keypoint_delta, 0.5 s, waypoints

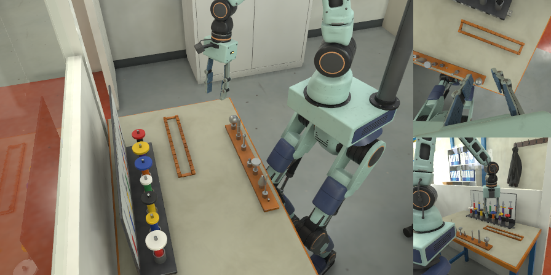R 2 742 1064, -11 99 -11, -75 -1 66, 53. Base. Camera 946, -3 67 74, 100 4 0

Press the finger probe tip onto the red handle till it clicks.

R510504503503500502504500502 B500500500
